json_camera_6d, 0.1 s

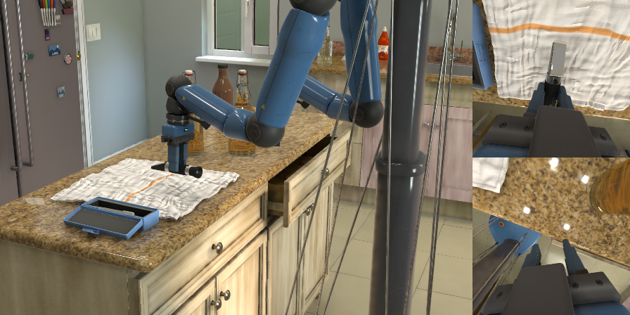R 123 -58 2158, -9 94 33, -15 -34 93, 46. L -168 24 1884, -4 97 23, 51 -18 84, 28. Base. Camera 1579, 0 -96 -29
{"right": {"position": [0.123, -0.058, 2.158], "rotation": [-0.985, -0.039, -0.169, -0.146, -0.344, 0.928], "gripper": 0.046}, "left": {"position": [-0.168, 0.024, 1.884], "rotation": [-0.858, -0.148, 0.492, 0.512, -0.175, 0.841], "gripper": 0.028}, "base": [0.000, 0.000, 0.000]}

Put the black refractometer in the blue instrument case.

{"right": {"position": [0.123, -0.058, 2.157], "rotation": [-0.985, -0.039, -0.169, -0.146, -0.344, 0.927], "gripper": 0.046}, "left": {"position": [-0.204, 0.038, 1.838], "rotation": [-0.863, -0.147, 0.484, 0.503, -0.146, 0.852], "gripper": 0.000}, "base": [0.000, 0.000, 0.000]}
